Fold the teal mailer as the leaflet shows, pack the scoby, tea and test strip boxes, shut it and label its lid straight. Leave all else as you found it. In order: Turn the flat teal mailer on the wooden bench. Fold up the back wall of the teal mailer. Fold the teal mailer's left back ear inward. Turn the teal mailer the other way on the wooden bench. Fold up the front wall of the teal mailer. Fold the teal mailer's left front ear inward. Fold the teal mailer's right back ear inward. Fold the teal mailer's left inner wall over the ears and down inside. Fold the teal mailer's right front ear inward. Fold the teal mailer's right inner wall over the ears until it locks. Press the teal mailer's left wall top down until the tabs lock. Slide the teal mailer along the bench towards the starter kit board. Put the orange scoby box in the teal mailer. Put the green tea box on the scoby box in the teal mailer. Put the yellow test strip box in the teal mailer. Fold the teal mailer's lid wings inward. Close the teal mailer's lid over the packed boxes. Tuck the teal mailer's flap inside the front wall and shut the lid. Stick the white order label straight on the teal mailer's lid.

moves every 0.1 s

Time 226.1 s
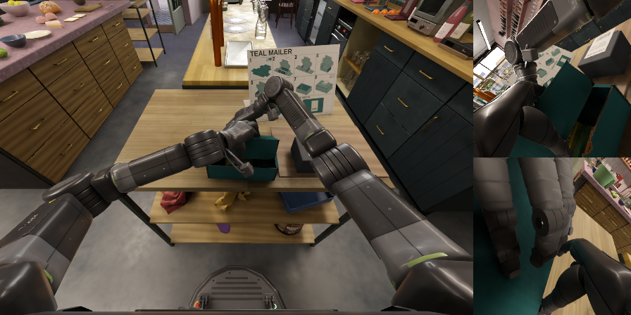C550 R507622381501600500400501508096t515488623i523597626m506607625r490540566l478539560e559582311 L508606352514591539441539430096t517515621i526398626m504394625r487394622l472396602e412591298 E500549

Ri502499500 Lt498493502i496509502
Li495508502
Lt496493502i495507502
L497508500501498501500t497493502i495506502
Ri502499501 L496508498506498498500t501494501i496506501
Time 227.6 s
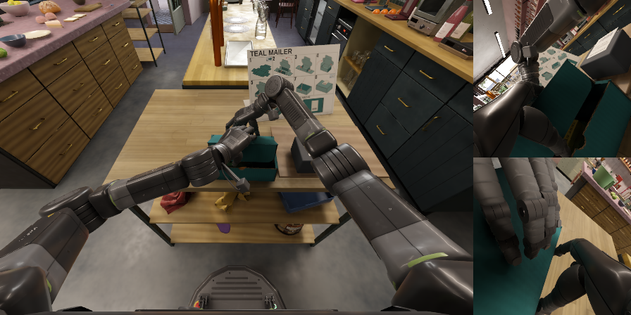C550 R507622380500600500400500507096t515488623i523597627m506607625r490540566l478539560e559582311 L507610351518585549444550434096t515510622i521396625m504394625r487394622l472396602e409598291 E500549

Ri500502499 L498499501488505494500t498498500i500498499e488485505
Ri501504498 L497498501484507492500t502498500
Ri501507498 L497498501483507492500t498498500
Ri502509497 L499497501486505499500t498498500
Ri502510497 L502496501489503508500t496498501
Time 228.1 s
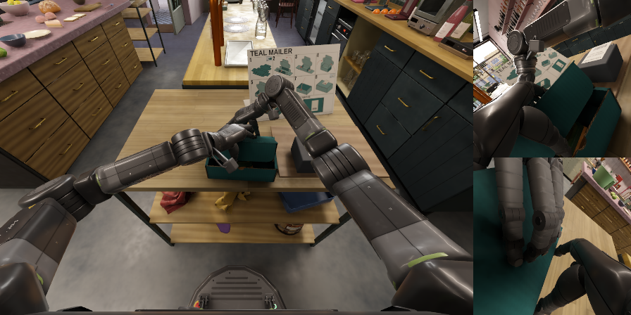C550 R507621380500600500400500507096t515488623i523599626m506607625r490540566l478539560e559582311 L506609351528592526442538428096t517510622i520395624m504394625r487394622l472396602e405590293 E500549

Ri502510496 L504497499494502515500t498498501i501498500
Ri502510496 L505500498499500518500t495497501i502499500
Ri502509496 L504503497501500514500t496497500
Ri502509496
Ri502509496 L502503498t499498500i504505502
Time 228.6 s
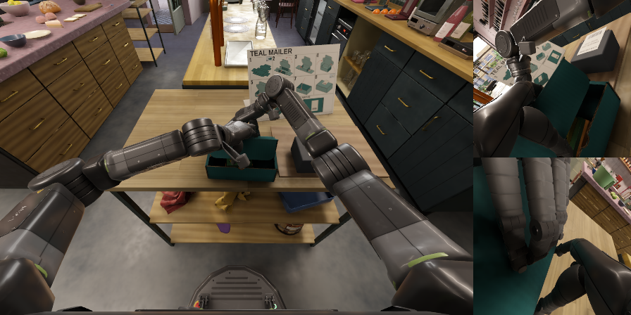C550 R507621380500600500400500507096t515488623i523604625m506607625r490540566l478539560e559582311 L506608351512596526437527427096t518510622i518390622m504393625r487394622l472396602e410584300 E500549

Ri502509496 Lt494497500i505506503
Lt494497500i505507503
Ri502508497 Li506508503
hold
L502503497500502500500i506509504
Ri501504498 L502501495505501495500i507510504
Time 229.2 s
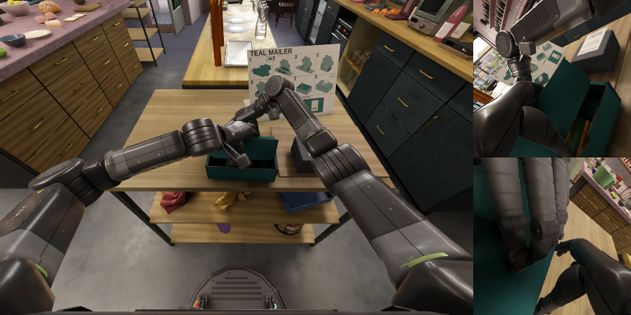C550 R507622380500600500400500507096t515488623i524610623m506607625r490540566l478539560e559582311 L506608351513596526438529427096t518511622i519391623m504394625r487394622l472396602e410584300 E500549

Ri501502499 L501497490510500492500i507510504
Ri500501500 L500493485513499492500t500497501i504509503
Ri500499500 L499488482512498495500t498496501
Ri499497501 L500485480509496499500i501504501e499507495
Ri499496502 L500483481507495502500t498497501i501502501
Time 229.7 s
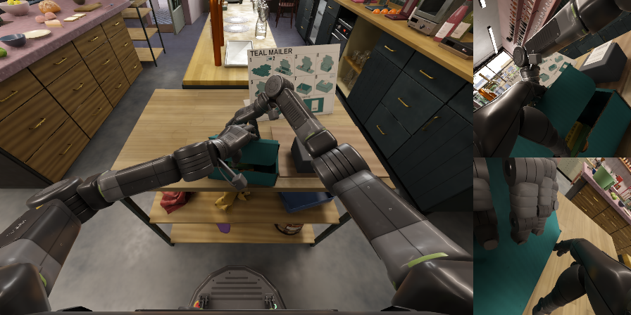C550 R507621380500600500400500507096t515488623i524609623m506607625r490540566l478539560e559582311 L506604345521587544444547432096t514510622i525399626m504394625r487394622l472396602e407592294 E500549

L500481483505496504500t501498501i500501500
L499480483504496505500t499498501i499500500
L497482482504496505500i499497499
L497487484503497504500t500498500i497494498
L498493490t499502500i497494498
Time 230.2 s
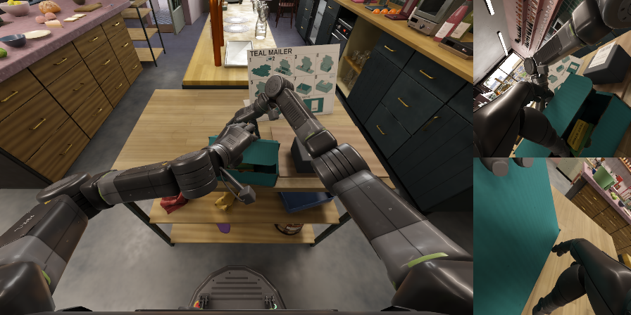C550 R507621380500600500400500507096t515488623i524606624m506607625r490540566l478539560e559582311 L505596337512585551445549432096t513508623i524400626m504394625r487394622l472396602e410591296 E500549

Lt499503500
Lt499503500i499496499
hold
Lt503501500
hold
hold
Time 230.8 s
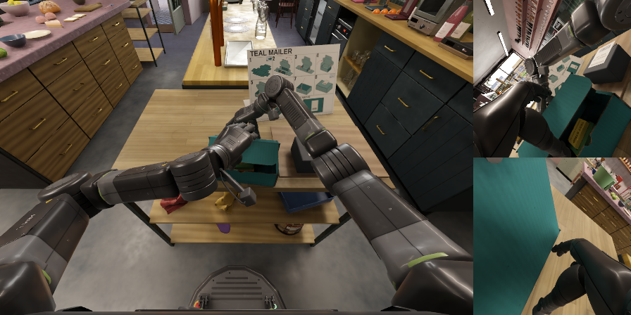C550 R507621380500600500400500507096t515488623i524606624m506607625r490540566l478539560e559582311 L505595336511585551445548432096t515512623i521394624m504394625r487394622l472396602e411591297 E500549

L501500499501500501500
hold
hold
hold
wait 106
R502499498499502500500 L503491495499503500500
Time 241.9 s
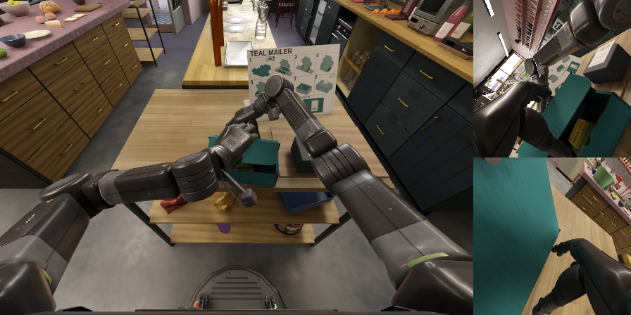C550 R507621380500600500400500507096t515488623i524606624m506607625r490540566l478539560e559582311 L505595336510585552445548432096t515512623i521394624m504394625r487394622l472396602e411591297 E500549

R505498497497503500500 L505483493499506501500
R507498496496504500500 L506478498499505502500
R507498496496504501500 L506479506500502504500
R507499496496504501500 L505484514502499504500e509483513
R507498496496503501500 L504490517503499504500
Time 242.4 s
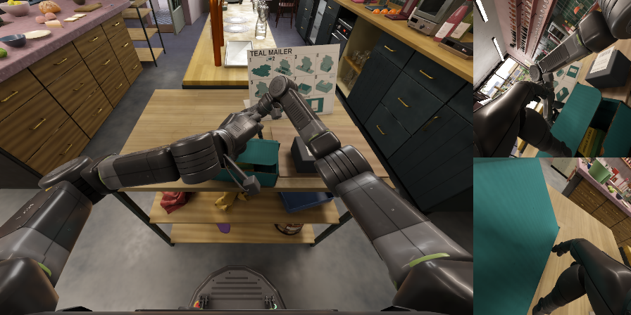C550 R510621378499600494401500514096t515488623i524606624m506607625r490540566l478539560e561583310 L507587339508585552439546435096t515512623i521394624m504394625r487394622l472396602e414584302 E500549

R506498496496503500500 L503499515502499502500
R505498496497503500500 L502505510
R503498497498503500500 L501510507500499501500
L501512505499500501500
R500499499500500500500 L501513506498501501500
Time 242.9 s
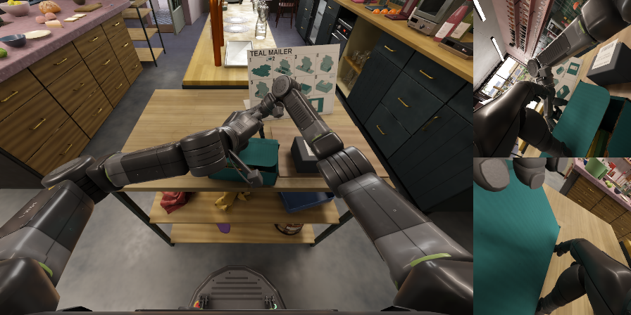C550 R512621377498599490402500518096t515488623i524606624m506607625r490540566l478539560e563584310 L508591344506585551439544434096t515513623i521394624m504394625r487394622l472396602e415584303 E500549

L501513507498502501500
R500499499 L501513508498502501500
L502512507498502500500
L502512508497502500500
L502512508497503501500t499497501
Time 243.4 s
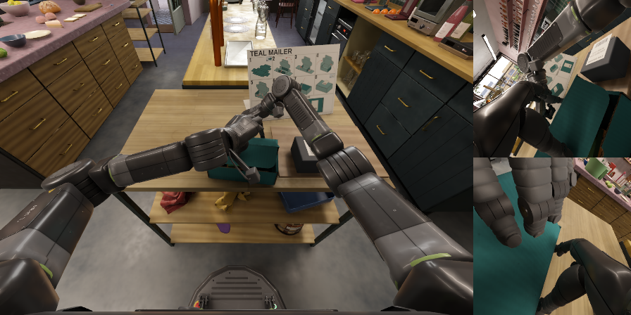C550 R512621378498599490402500518096t515488623i523606624m506607625r490540566l478539560e563583310 L509597348507588547436540434096t516515622i521394624m504394625r487394622l472396602e414586301 E500549

L501508506
Ri502499500 Lt498495501
hold
Lt498495501
Lt498494501
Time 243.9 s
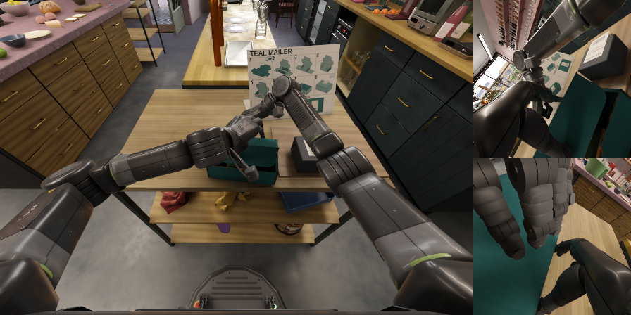C550 R512621378498599490402500518096t515488623i523605624m506607625r490540566l478539560e563583310 L509599349507589546435539435096t516513622i521394624m504394625r487394622l472396602e414586301 E500549

Ri502500500
Lt498495501
R500499498t501500500 Lt498496501
Ri502499500
Ri502498501
Ri502497501
Ri502495501
Ri502494502 Lt498496500
Ri502494502
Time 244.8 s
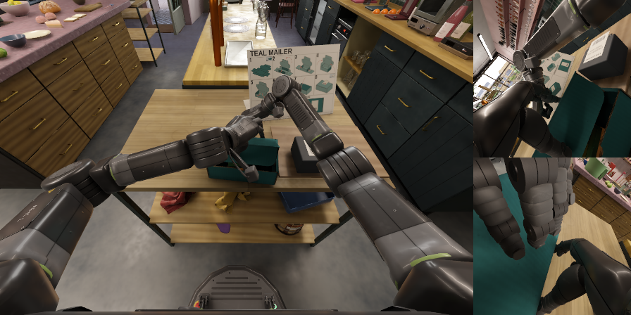C550 R512621378498599490402500518096t515488623i523604624m506607625r490540566l478539560e563584310 L509599349507589546435539435096t515511623i521394624m504394625r487394622l472396602e414586301 E500549

Ri502493502
Rt502500500i502493502 Lt499497501
Ri501493502
Ri501493502
Ri501492502
Rt501501501
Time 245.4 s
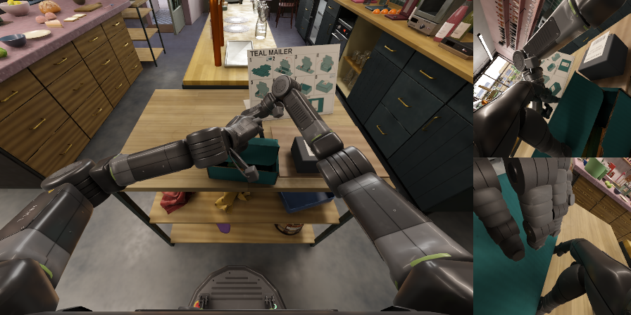C550 R511621378498599490402500518096t515487623i524601626m506607625r490540566l478539560e563584310 L509599349507589546435539435096t516510623i521394624m504394625r487394622l472396602e414586301 E500549

Lt498497500
hold
Rt501501500
Lt498497501
hold
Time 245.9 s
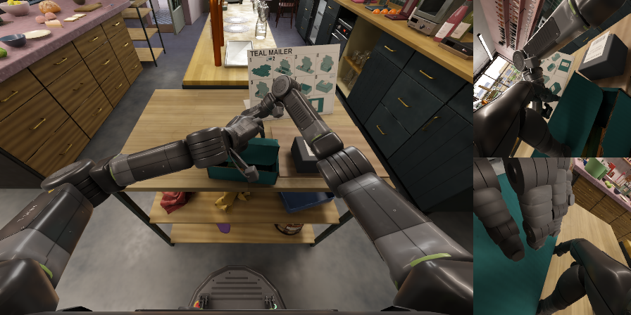C550 R511621378498599490402500518096t515488623i524600626m506607625r490540566l478539560e563584310 L509599349507589546435539435096t515510623i521394624m504394625r487394622l472396602e414586301 E500549

Lt499497501
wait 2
Lt498497500
Ri500493501
Rt502501501
Lt499497501
Ri501496501
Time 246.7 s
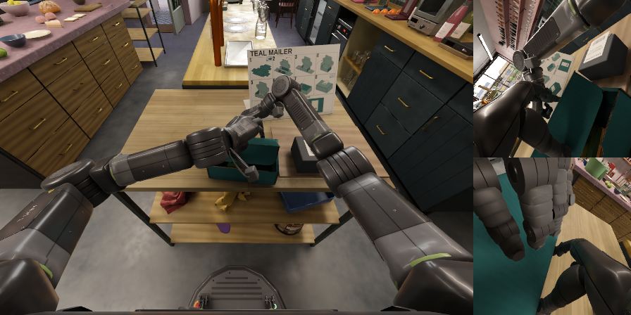C550 R511621377498599490402500518096t515488623i523597626m506607625r490540566l478539560e563584310 L509599349507589546435539435096t515510623i521394624m504394625r487394622l472396602e414586301 E500549

Ri501496501
Ri501495501
Lt499497501
Lt499497500
hold
Rt501501500i501495501
Lt499497501
hold
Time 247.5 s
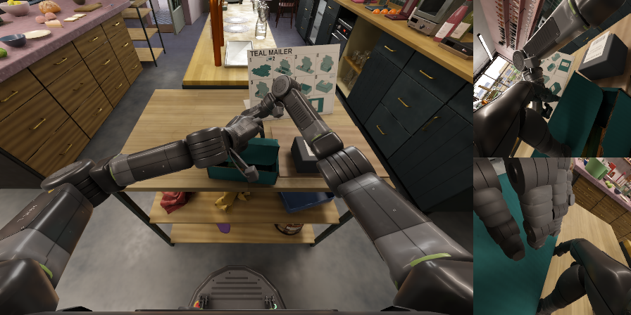C550 R511621377498599490402500517096t515488623i523597626m506607625r490540566l478539560e563583310 L509599349507589546435539435096t515510622i521394624m504394625r487394622l472396602e414586301 E500549

hold
Ri501495501
hold
hold
Rt502501500 Lt498497500
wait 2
Rt502502500
Rt502504500
hold
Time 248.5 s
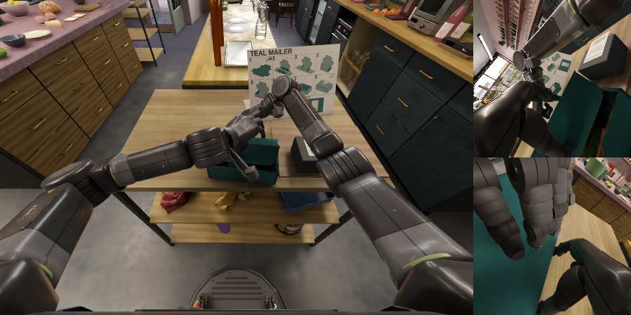C550 R511621377498599490402500517096t515490622i523596626m506607625r490540566l478539560e563583310 L509599349507589546435539435096t515510622i521394624m504394625r487394622l472396602e414586301 E500549

Rt504503501
Rt503502501
Rt502502501
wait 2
Lt499498501
Rt501501500
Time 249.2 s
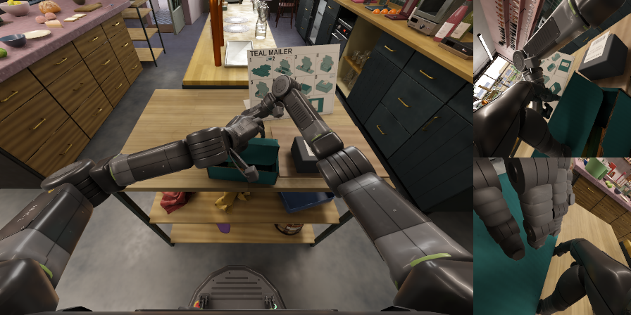C550 R512621378498599490402500517095t516492623i523596626m506607625r490540566l478539560e563583310 L509599349507589546435539435096t515511622i521394624m504394625r487394622l472396602e414586301 E500549

L501499499
hold
Rt502500500
Rt503500500
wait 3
Ri502496501
Lt499497500
Ri501497501
Ri501496501
Ri501497501
Ri501498500
hold
Ri501499500
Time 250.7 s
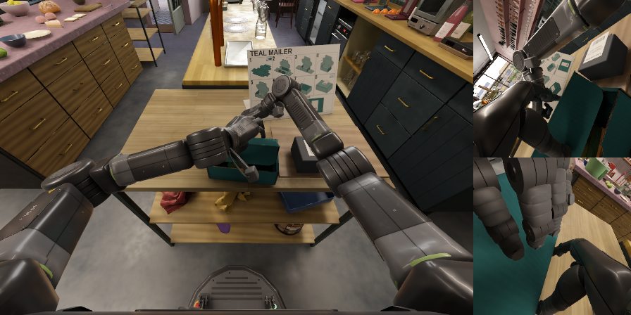C550 R512621378498599490402500517095t516491623i524597627m506607625r490540566l478539560e563583310 L509599349507589546435539435096t515510622i521394624m504394625r487394622l472396602e414586301 E500549

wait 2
Ri500499500
L501500499500500500500
L502506499498500504500
L504513499497500508500
Ri501498501 L505516499497501510500
L504517498498502509500
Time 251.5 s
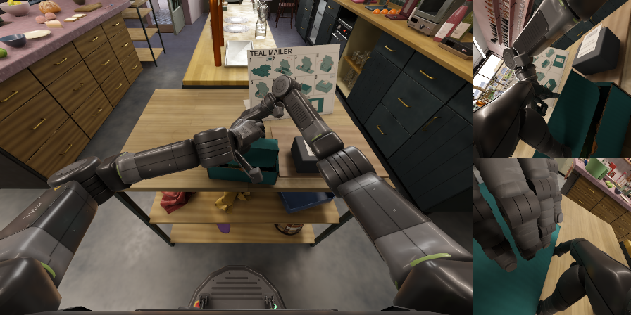C550 R512621378498599490402500517095t516491623i523597626m506607625r490540566l478539560e563583310 L510603348499591542432530433096t515510622i521394624m504394625r487394622l472396602e417585303 E500549

Ri501499500 L504517497498502508500e508498504
Ri501500500 L503516497498501507500e507497504
Ri501501500 L502509498499501505500e505498503
Ri501501500 L501503499
hold
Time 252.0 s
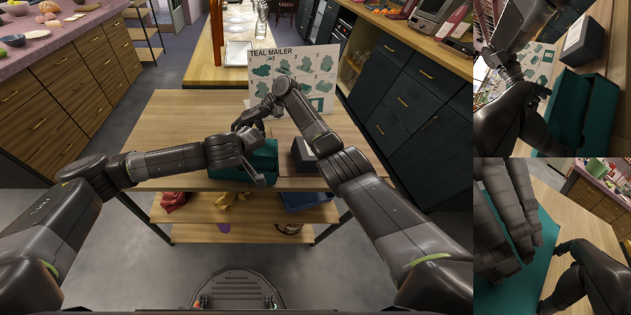C550 R512621377498599490402500517096t516491623i523598627m506607625r490540566l478539560e563583310 L510610347490591540428521434096t515511622i521394624m504394625r487394622l472396602e420584304 E500549

Ri501501499
Ri501502499
hold
Ri500501500
Ri500500501
hold
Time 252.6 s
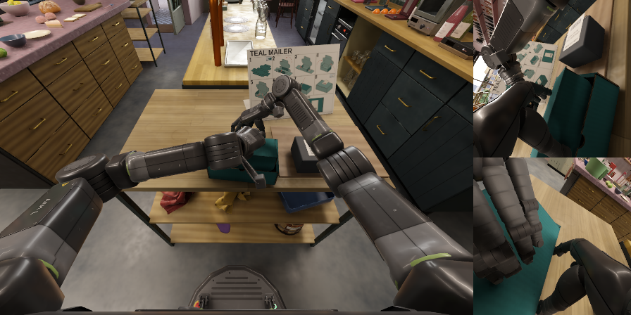C550 R512621377498599490401500517096t516492623i523599626m506607625r490540566l478539560e563583310 L510610347490591540428521434096t515511622i521394624m504394625r487394622l472396602e420585304 E500549

Ri501501500
Ri501501499
Ri501502499 Lt500497501
Ri501504499
Ri501503499
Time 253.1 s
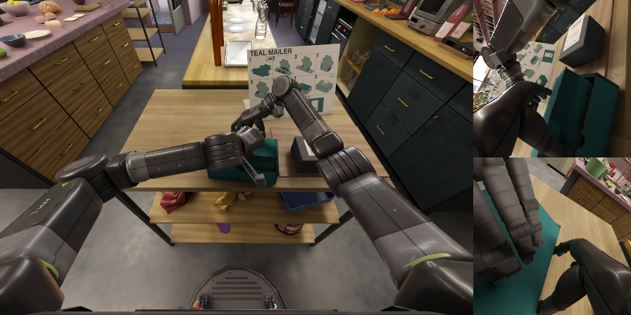C550 R512621377498599490401500517096t516492623i523600626m506607625r490540566l478539560e563583310 L510610347490591540428521434096t516512622i521394624m504394625r487394622l472396602e420585304 E500549

hold
Ri501502499
Ri501501500
Ri501501500
Ri501500500 Lt499496501
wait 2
Ri501500500 Lt498496501
Ri500499501
hold
Ri500499500
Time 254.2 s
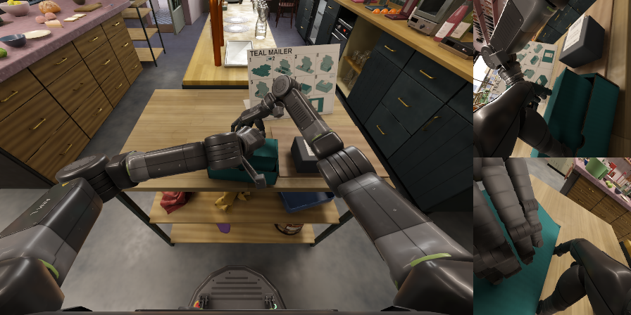C550 R512621377498599490402500517096t516492623i523599626m506607625r490540566l478539560e563583310 L510610347491591540428521434096t516512622i521394624m504394625r487394622l472396602e420585304 E500549

hold
Ri501502499
Ri502505498
Ri502507498 Lt498496500
Ri502508497
Ri502509497
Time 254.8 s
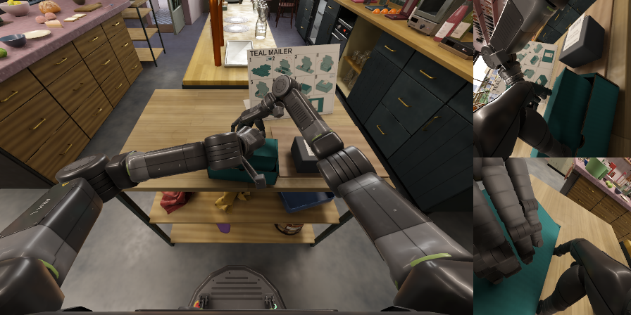C550 R512621377498599490402500517096t516492623i523599626m506607625r490540566l478539560e563583310 L510610347490591540428521434096t515510622i521394624m504394625r487394622l472396602e420585304 E500549

Ri502509497 Lt499496501
Ri501510496
Ri501509497
hold
Ri501506497
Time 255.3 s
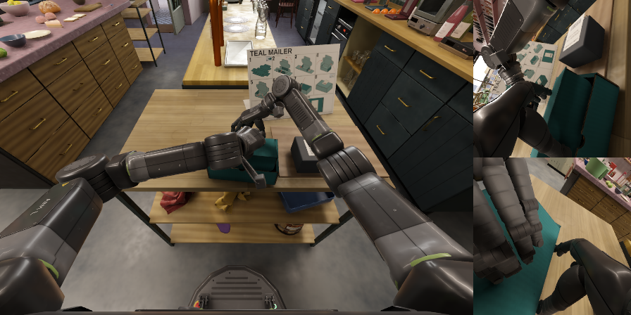C550 R512621377499599490401500517096t516492623i524607624m506607625r490540566l478539560e563583310 L510610347490591540428521434096t515511622i521394624m504394625r487394622l472396602e420585304 E500549

hold
hold
hold
hold
Ri501504498
Lt499496501
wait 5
L501498498494500502500
L502498496487499503500
L503497495483498503500
Ri501504499 L504499494483497503500
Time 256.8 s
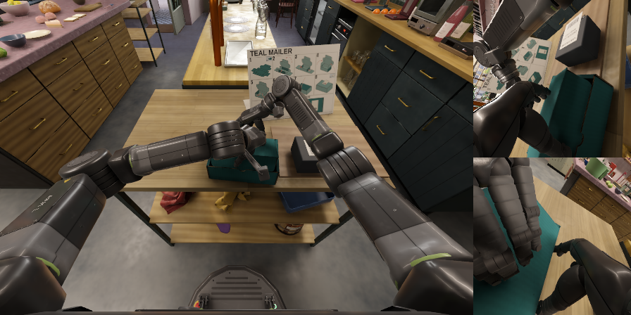C550 R512621377498599490401500517096t517491623i524606624m506607625r490540566l478539560e563583310 L511609346488596527429510431096t515509623i520392623m504394625r487394622l472396602e423582306 E500549

Ri500501500 L504502494483495502500t499498500
Ri500499500 L504502495484493501500t500502500i502502501
Rt499499501 L502503497486494500500t501504500i502502501
Rt498497500 L502504498489496500500t501504500
Rt497497500 L500506499491498500500
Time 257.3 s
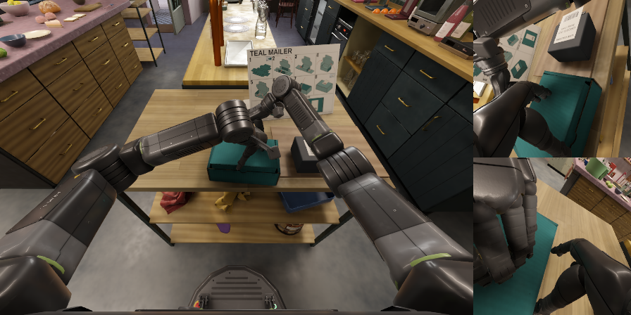C550 R512621377498599490401500517096t517490623i524602625m506607625r490540566l478539560e563584310 L512611344485599501435491424096t515512623i521394624m504393625r487394622l472396602e429581308 E500549

R500498499501500500500 L500504499493499499500
R502492501505500499500i500504499 L499491499
R504483504508501499500 L498479499500501498500t500498501i499503501m500503500r500502500l500501501
R504472504508501499500 L495474504502505498500t500492501i499508501m500509500r500508500l500506503
R504465501505501499500 L489480509501510497500t500489501i499512501m500512500r500511500l500508504
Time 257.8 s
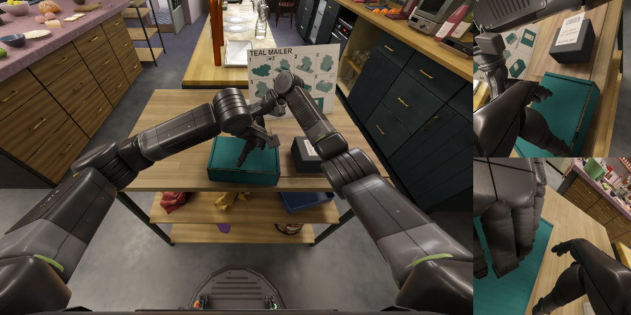C550 R513616379499600498402500518096t515488623i524606624m506607625r490540566l478539560e565584309 L511606344488599496434489426095t515509624i521399626m504397625r487397622l472399604e428579309 E500549

R509462494503503501500 L484487514500515497500t500488500i500511499m500512500r500511500l500510504e482491499
R516465488502506503500t500502501i500495501m500497500 L481493517500518497500t500488500i500509499m500512500r500511500l500510503e481493497
R526475481502509505500t500508501i500489501m500491500 L483497517500519497500t500487500i500511500m500512500r500511500l500512501
R532483476503511506500t500512501i500486501m500488500 L485498516500520497500t500486500i500513500m500512500r500511500l500509500
R536489473503513507500t500513501i500488500m500488500 L485498515500520497500t500488500i500512500m500512500r500512500l500506499
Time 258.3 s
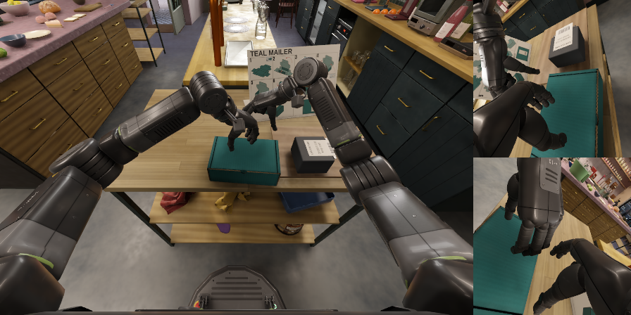C550 R522602373494600504405493529087t515494624i524594626m506598625r490540566l478539560e579588304 L504603352492600499415492449055t515488624i521419625m504418625r487416622l473420610e421577308 E500549

R535490474503513507500i500489500m500488500 L486497513500520497500t499500500i501500500m500501500r500507500
R535490474502513507500i500489500m500488500 L486497512500519497500t500493499i500503499m500502499r500507500l500504500
R534490474502512507500t500503498i500489500m500488500 L487497511500519497500t500499500i500503500m500503500r500502500l499500500
R534490475503512507500t500508499i500488500m500488500 L487496510500520497500t500496500r500503500l500502500
R531491476503511506500t500510500i500488500m500488500 L488496508500520497500t500498500i500503500m500504500
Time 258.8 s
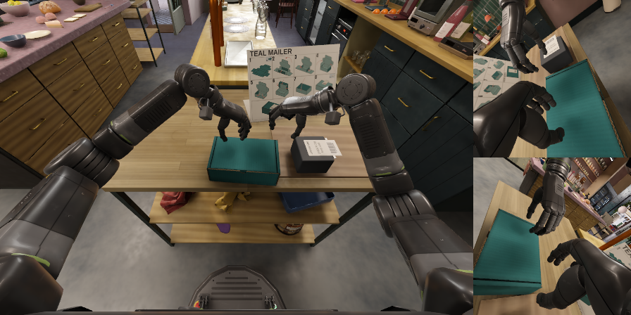C550 R539597361483598511415480548055t515507624i524576626m506578625r490540566l478539560e596598289 L497602359497600500402497480041t515481624i521426625m504425625r488425622l472423610e419576308 E500549

R527492479502510505500t500512500i500494500m500489500 L488496506500520497500t501490498i500504499
R520493484501508504500t500511500i500495500m500495500 L488497505500518498500t500499500i500501500
R511495491t500511500i500498500m500497500 L492497503500512499500t500494499i500503500m500502500
Rt500502499i500497499m500497499 Lt499503501i500499501m500501500
Rt501510498i499493498m500492498r500500498l501500498 L499499499t500503501
